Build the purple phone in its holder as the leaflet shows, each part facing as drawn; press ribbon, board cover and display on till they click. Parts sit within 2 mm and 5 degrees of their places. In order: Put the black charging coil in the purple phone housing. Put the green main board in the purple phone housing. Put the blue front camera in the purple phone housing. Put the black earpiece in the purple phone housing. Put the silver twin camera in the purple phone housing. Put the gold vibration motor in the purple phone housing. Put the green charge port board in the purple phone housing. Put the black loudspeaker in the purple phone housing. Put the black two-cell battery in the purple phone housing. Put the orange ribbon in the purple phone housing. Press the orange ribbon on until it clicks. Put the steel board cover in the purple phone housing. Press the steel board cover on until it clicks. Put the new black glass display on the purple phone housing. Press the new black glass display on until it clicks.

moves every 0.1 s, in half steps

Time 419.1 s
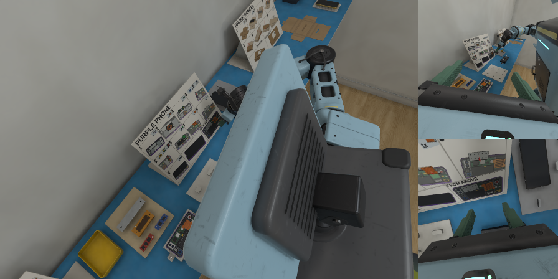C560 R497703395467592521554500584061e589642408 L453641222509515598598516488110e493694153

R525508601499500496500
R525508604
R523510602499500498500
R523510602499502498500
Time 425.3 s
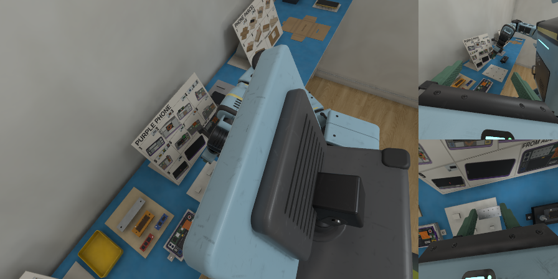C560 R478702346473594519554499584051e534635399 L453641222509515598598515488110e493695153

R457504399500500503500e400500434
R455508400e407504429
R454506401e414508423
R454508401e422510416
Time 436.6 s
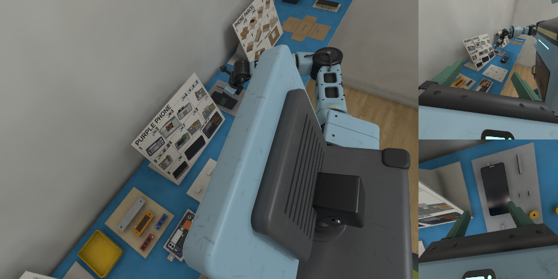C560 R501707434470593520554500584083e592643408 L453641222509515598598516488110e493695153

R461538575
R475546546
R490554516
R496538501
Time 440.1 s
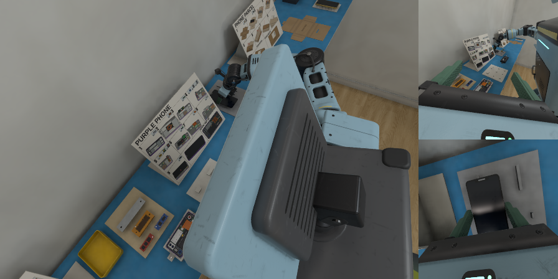C560 R496722444470593520554499584072e582644409 L453641222509515598598516488110e493694153

R523422484500494500500
R552436466500486500500
R573454451500480500500
R580464440500474500500
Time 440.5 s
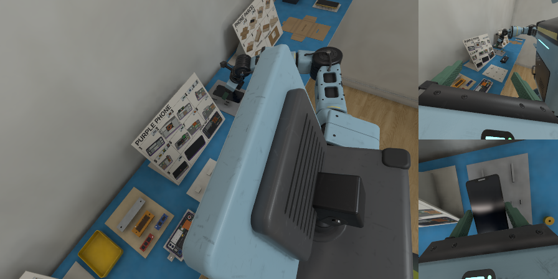C560 R503707439469593518548499587072e596643407 L453641222509515598598516488110e493694153

R568474425502472499500
R545480407500470497500e564518471
R517486397499468498500e536514481
R492492391497468500500e511506494
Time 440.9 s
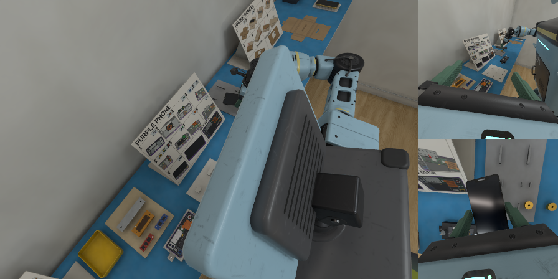C560 R516701419466593511526498596072e611647401 L453641222509515598598516488110e493695153

R470494393500470500500e483496508
R458500397499474498500
R451500398499474498500
R450498399500474500500
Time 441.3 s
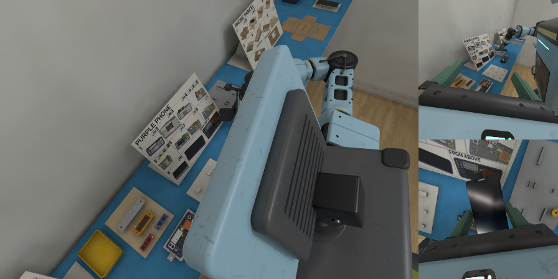C560 R508700397464593504506498600072e604645404 L453641222509515598598516488110e493695153

R448500401498476501500
R448500401498476501500
R449500402500476500500e410478519
R449500402500476500500e399474512
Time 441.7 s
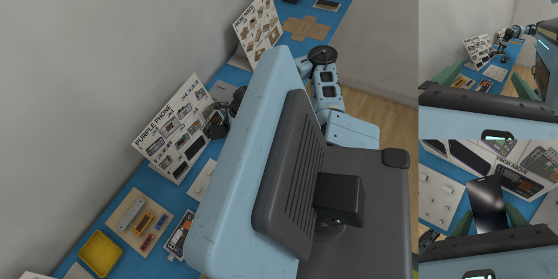C560 R497700375464593497488498599072e586641409 L453641222509515598598516488110e493694153

R449500402500476500500e394474506
R451500401499476498500e392480500
R449498402500474500500e390482491
R449500402498474501500e390484481
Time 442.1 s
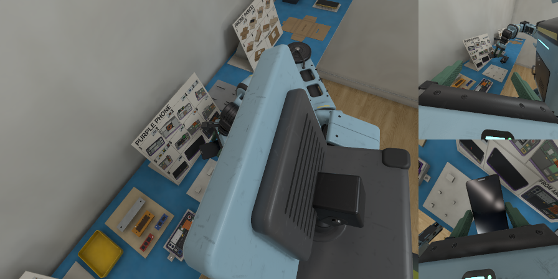C560 R486700354466594491470498595072e562636409 L453641222509515598598516488110e493694153

R449500402498476501500e392486474
R452500402500476500500e393490466
R452498402500476500500e395494459
R449498402500476500500e399494451
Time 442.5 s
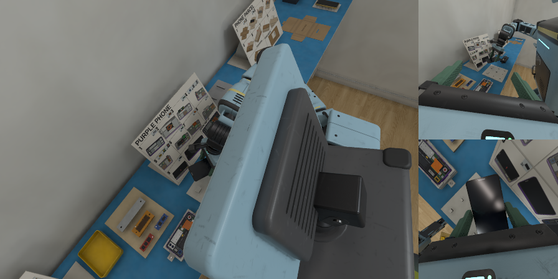C560 R476700335468593485455498589072e539634401 L453641222509515598598516488110e493694153

R449500402500476500500e404496444
R449496402498476501500e413496440
R455506403498476501500e417506436
R455504403498476501500e423506431
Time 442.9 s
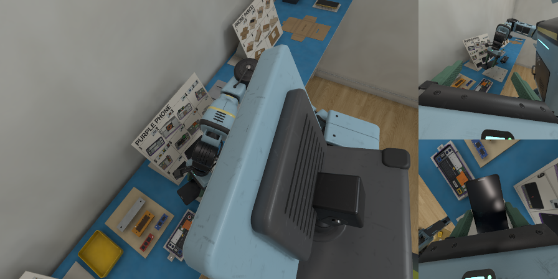C560 R464701311471593479438499578072e519633388 L453641222509515598598516488110e493695153

R457508399500474500500e427510425
R458512397500474500500e433514420
R465522400500476500500e440520420
R468526400498476501500e446524417
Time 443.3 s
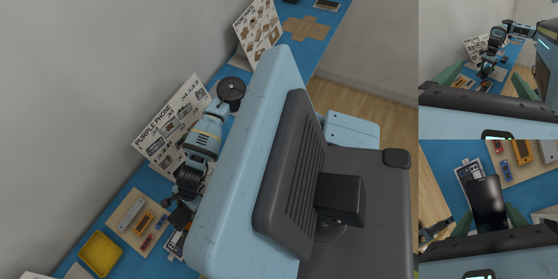C560 R456703292476594475426499567072e504636371 L453641222509515598598516488110e493694153

R476540409498478501500e456532423
R479550427500482503500
R487560452500488503500
R495562481
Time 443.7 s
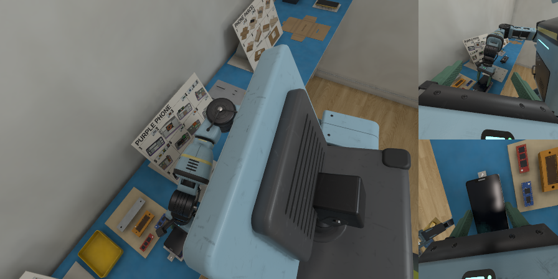C560 R451714273479593471416498554072e496644356 L453641222509515598598516488110e493694153

R497550497500500500500
R500530503
R501514502
hold
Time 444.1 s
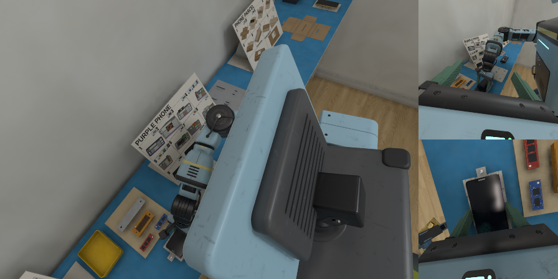C560 R451721273480593471416498554072e496648355 L453641222509515598598516488110e493694153

hold
R498500501
hold
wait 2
R500502500
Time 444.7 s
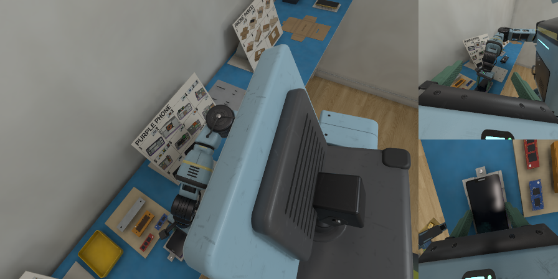C560 R451722273479593471416498554072e496649355 L453641222509515598598516488110e493694153

R498506501
R498506501502498499500
R500504500
R502502499500500500500
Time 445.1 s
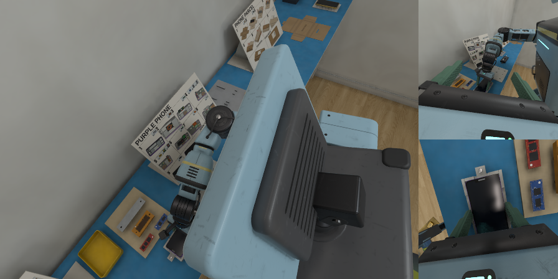C560 R451723273480594471416499554072e496649354 L453641222509515598598516488110e493694153

hold
hold
hold
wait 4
R500502500500500500504
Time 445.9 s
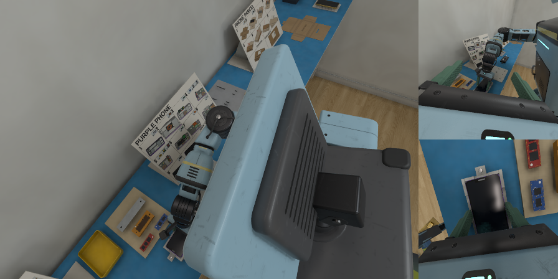C560 R451723273480594471416498554072e496649354 L453641222509515598598516488110e493694153

hold
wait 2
R500498500
R500492500
R500488500
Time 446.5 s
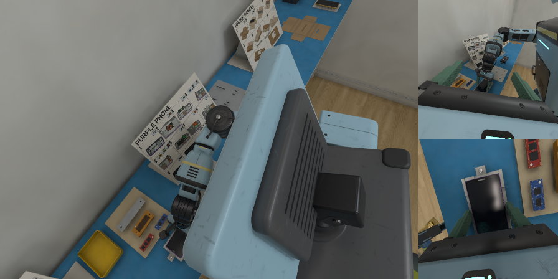C560 R451722273480594471416499554076e496649354 L453641222509515598598516488110e493695153

hold
hold
hold
R499500498500500500468
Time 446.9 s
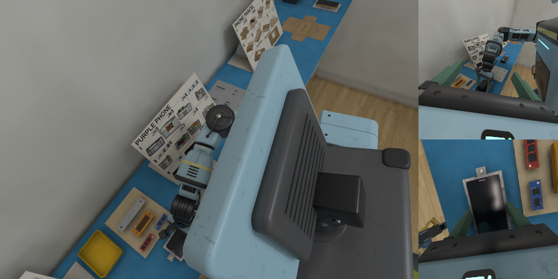C560 R451721273480594471416499554076e496648355 L453641222509515598598516488110e493694153

hold
R500500500
hold
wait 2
R500502500
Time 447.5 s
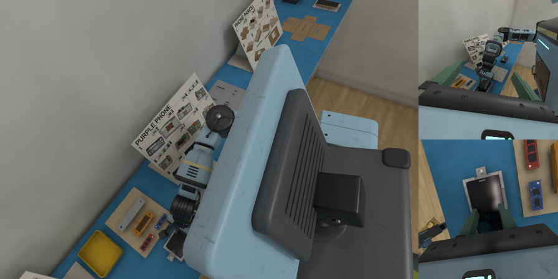C560 R451721273480594471416499554044e496649354 L453641222509515598598516488110e493694153

R500506497
R500508497499500498500
R500508497
R499506498
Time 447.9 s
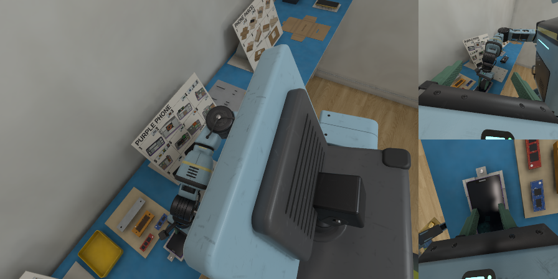C560 R451722272481594471416499554044e496649354 L453641222509515598598516488110e493694153

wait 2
R499512498
R497520497
R497526497
R497530497502500499500
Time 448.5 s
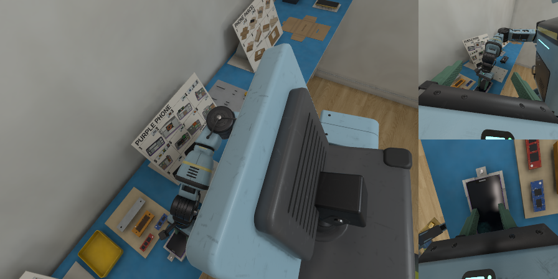C560 R451723272480593470416499554044e496650354 L453641222509515598598516488110e493694153

R496530495
hold
hold
R497516497
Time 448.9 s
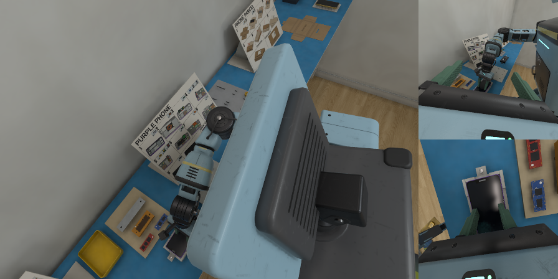C560 R451723272481594471416499554044e496650353 L453641222509515598598516488110e493695153

R499508498
R499504498
hold
hold
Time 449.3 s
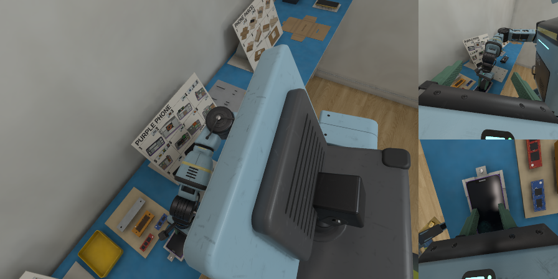C560 R451723272481594471416500554044e495650354 L453641222509515598598516488110e493695153

hold
R499490498500500500540
R499472498500500500540
R503440497498500501540
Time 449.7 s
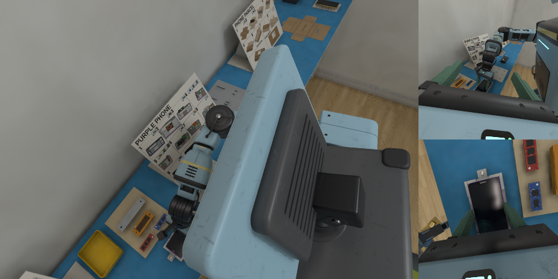C560 R450720272481594471416500554065e495648354 L453641222509515598598516488110e493694153

R509416495498500501540e503446510
R515404490498500501530
R521410485497500500500
R520426486497498500500
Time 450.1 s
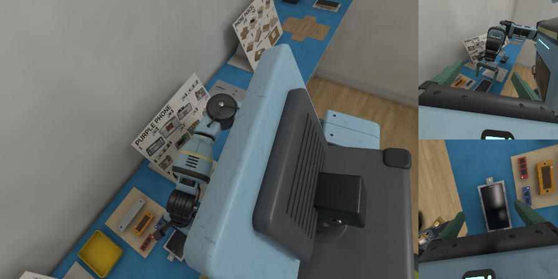C560 R454699270480593469416500554110e496637356 L453641222509515598598516488110e493694153

R515444490
R508466494498500501500
R505482496
hold
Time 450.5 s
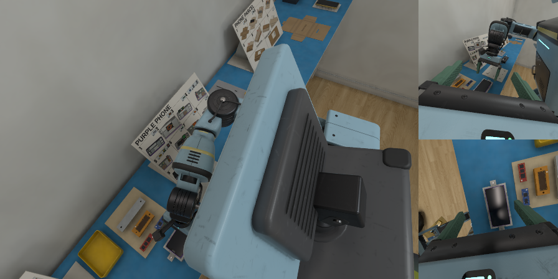C560 R456692269479593469416500554110e497633356 L453641222509515598598516488110e493694153

hold
hold
hold
hold
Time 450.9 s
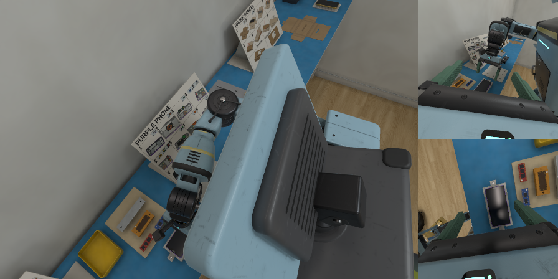C560 R456692269480593468416500554110e497632356 L453641222509515598598516488110e493694153

R500500500
hold
hold
hold
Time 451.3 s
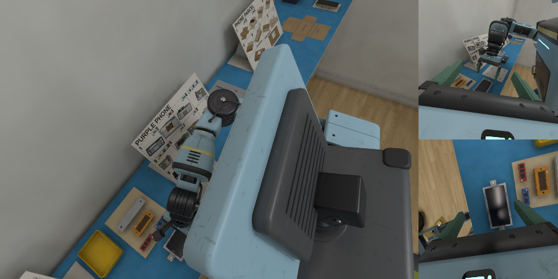C560 R456692269480593468416500554110e497632356 L453641222509515598598516488110e493694153

done
